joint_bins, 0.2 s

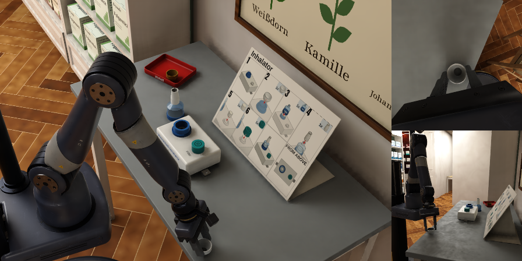R joints 35 35 115 -14 11 -158, 381 -234 32, 24 -22 -95, -69 -73 0, 43. Torso joints 502. Camera 53 -981 1217, 28 68 -68, 93 -38 0

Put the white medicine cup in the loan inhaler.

127 121 129 135 134 121 93 128
